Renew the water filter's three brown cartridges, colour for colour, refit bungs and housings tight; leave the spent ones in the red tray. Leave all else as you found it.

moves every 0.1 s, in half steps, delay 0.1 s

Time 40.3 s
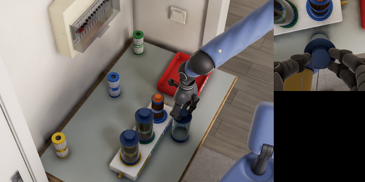C550 R539852515500600500570500572034t500471676i515529678m485528678e635722547

R498458498500504500500
R488448506500516498500
R472454519502528498500t500499500m500502500
R449466537502534498500t500498500i500501500e468488489
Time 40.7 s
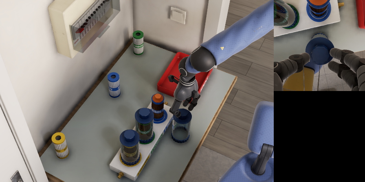C550 R538846516500600500573500568040t500469676i515531678m485530678e638720544

R431474549502534498500
R421480558502534498500m500501500
R423488560502534498500
R431494553502536498500e436508501
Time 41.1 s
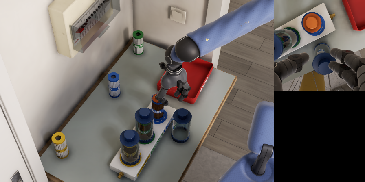C550 R525840526502600501588498548043t500467676i515532678m485532678e628719543

R441500545504536498500
R461510527504534498500
R482520508502532498500
R496516500502520500500
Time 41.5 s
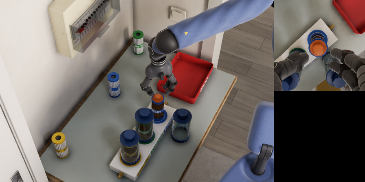C550 R513841536505600501597495524043t500467676i515532678m485532678e615720544

hold
hold
hold
R498504496500500500500t500503500i500496500m500496500
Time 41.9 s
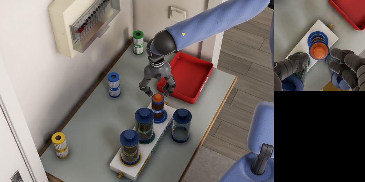C550 R513843537505600501599495516043t500467676i515532678m485532678e614722545

R498512498t500504500i500495500
R498518498i500495500m500496500
R500520498t500504500i500495500m500496500
R500518496t500504500i500495500m500496500
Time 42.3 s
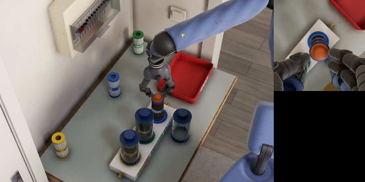C550 R512845537505600501599495516036t500470676i515528678m485529678e613723546

R500514496m500496500
R498512496t500499500i500499500m500501500
R498512498t500506499i500495499m500495499
R500508498t500502500i500499500m500498500
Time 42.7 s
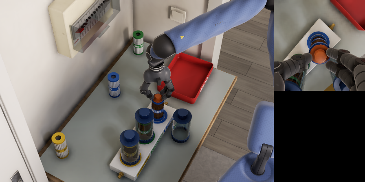C550 R512849537505600501599495516028t500473676i515524678m485525678e612725548

Rt500506499i500495499m500495499
Rt500512496i500490497m500490497
R498500496t500515494i500488496m500488496
Rt500496501i500502501m500500501
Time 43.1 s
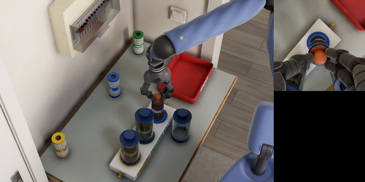C550 R513850537505600501599495516019t500478675i515520677m485520677e612726548

Rt500501500i500498500
R500496498t500511497i500491498m500495499
Rt500522491i500483494m500486494
Ri500482493m500485494
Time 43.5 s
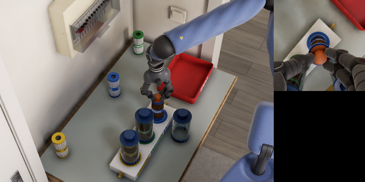C550 R512850537505600501599495516017t500480675i515520677m485518677e612726548

Rm500486495
Rt500520491i500482493
hold
R498496496t500521491i500481493m500486495
R498492496e500494496
R500486496t500522490m500485494
R500478496t500523490i500480492
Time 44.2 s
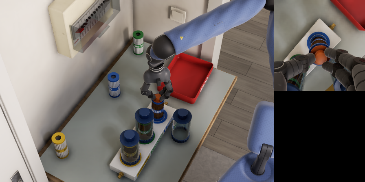C550 R512850537505600501599495516015t500481675i515519677m485516677e612725548

R500470496t500523489
R498462496
R498460496
R500474498
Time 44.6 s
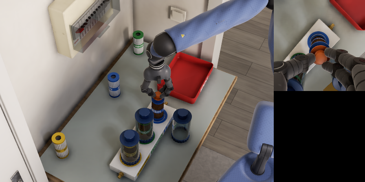C550 R512845537504600501599495516014t500481675i515519677m485516677e613723546

hold
hold
hold
R490492514500494500500
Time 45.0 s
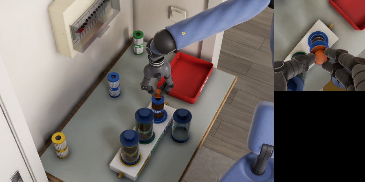C550 R512842537505600501599495516014t500481675i515519677m485516677e614722545

R479486534500488500500
R463498563500484500500e470504497
R454518581502484500500
R452534589502484500500
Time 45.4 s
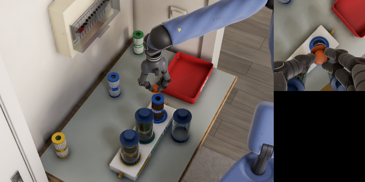C550 R509841544505600501597495523014t500481675i515519677m485516677e611722544

R454544585502484500500
R462562575502484500500
R467578559502484500500
R479594536502484502500e465564545
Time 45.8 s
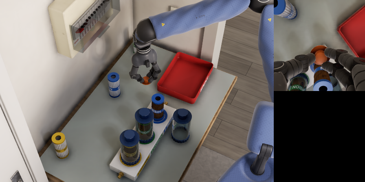C550 R499851562505600501594495534014t500481675i515519677m485516677e600728548

R488604518502484502500e477578556
R498608504502484502500e481576552
R500604500502484502500
R500588496502484502500
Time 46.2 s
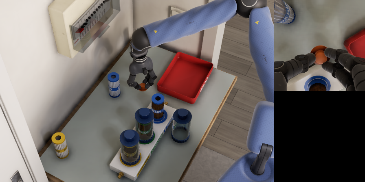C550 R496872568505600502589495545014t500481675i515519677m485516677e594742557

R500568496502486500500e487554530
R500544496e495552530
R500526498e501544526
R500510496
